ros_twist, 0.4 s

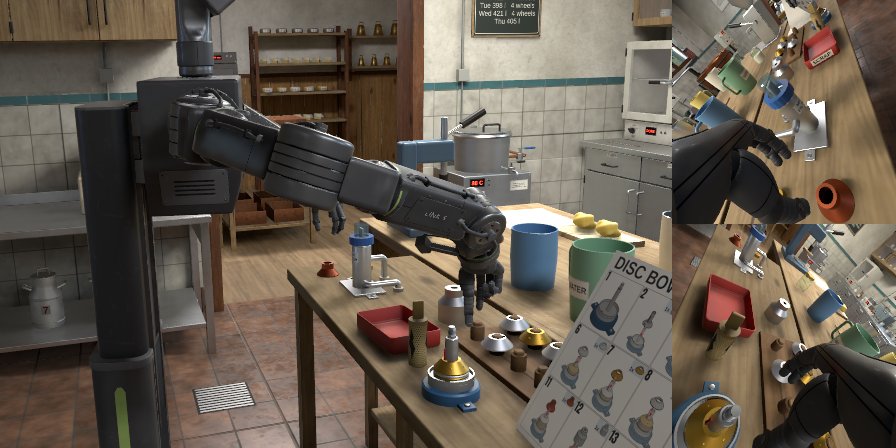R 490 -268 138, 0 0 -100, 41 91 -1, 64, tips 12 1 105, 20 78 106, 5 78 105, -8 34 55, -18 32 49. L 319 422 122, 0 0 -100, -71 71 0, 44, tips 13 -11 105, 20 -68 106, 5 -68 105, -9 -34 56, -18 -33 50. Base. Camera 157 -1349 546, 10 97 -23, 99 -11 -2

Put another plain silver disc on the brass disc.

right_twist: {linear: {x: 0.199, y: 0.061, z: -0.078}, angular: {x: 0.00, y: 0.00, z: -1.05}}
right_gripper: {position: 0.064}
right_thumb: {thumb_x: 0.000, thumb_y: 0.000, thumb_z: 0.000}
right_index: {index_x: 0.000, index_y: 0.000, index_z: 0.000}
right_middle: {middle_x: 0.000, middle_y: 0.000, middle_z: 0.000}
right_ring: {ring_x: 0.000, ring_y: 0.000, ring_z: 0.000}
right_little: {little_x: 0.000, little_y: 0.002, little_z: 0.002}
left_twist: {linear: {x: 0.002, y: 0.000, z: -0.001}, angular: {x: 0.00, y: 0.00, z: 0.00}}
left_gripper: {position: 0.045}
left_thumb: {thumb_x: 0.000, thumb_y: 0.000, thumb_z: 0.000}
left_index: {index_x: 0.000, index_y: 0.000, index_z: 0.000}
left_middle: {middle_x: 0.000, middle_y: 0.000, middle_z: 0.000}
left_ring: {ring_x: 0.000, ring_y: 0.000, ring_z: 0.000}
left_little: {little_x: 0.000, little_y: 0.000, little_z: 0.000}
cmd_vel: {linear: {x: 0.000, y: 0.000}, angular: {z: 0.000}}
